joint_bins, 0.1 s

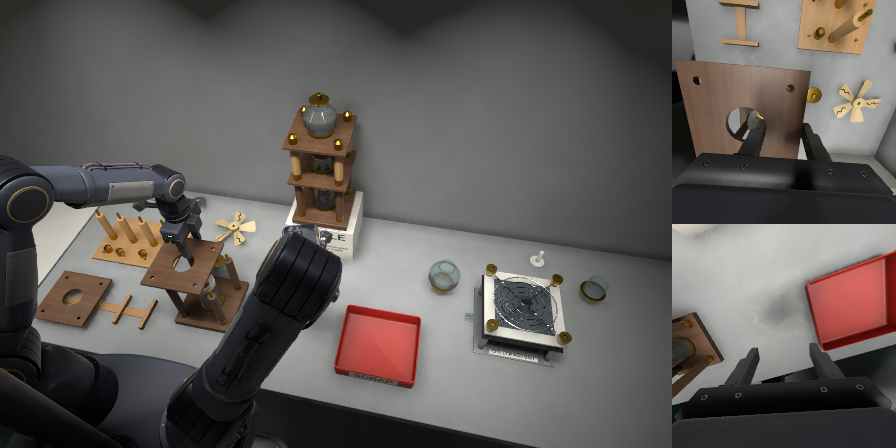R joints 22 20 16 118 -36 46 32, 382 -278 981, 1 0 -100, -23 -97 0, 72. L joints -46 45 -32 96 4 52 107, 462 52 1004, 0 1 -100, 100 0 0, 50. Torso joints 585. Base. Camera -119 -472 1887, 63 15 -77, 21 -98 -2

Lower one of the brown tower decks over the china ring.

128 128 128 128 128 128 128 166 126 132 129 125 130 129 131 92 128 128 128 128
